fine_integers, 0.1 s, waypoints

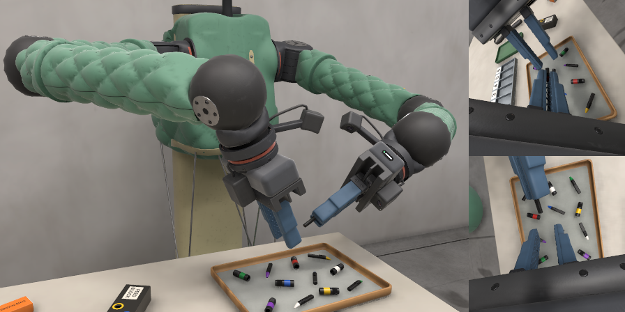R 961 -308 73, -4 41 -91, 100 5 -2, 22. L 959 -247 88, 8 -90 -43, -68 26 -69, 4. Camera 1434 -596 311, -89 40 -23, 41 91 0
96102,-30801,7339,-19269,-20155,-3953,2249,95861,-24703,8787,9372,-22163,14539,394

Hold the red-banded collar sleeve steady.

95038,-29776,6930,-23651,-15721,-2348,2249,95762,-18509,11100,11651,-20119,13443,0
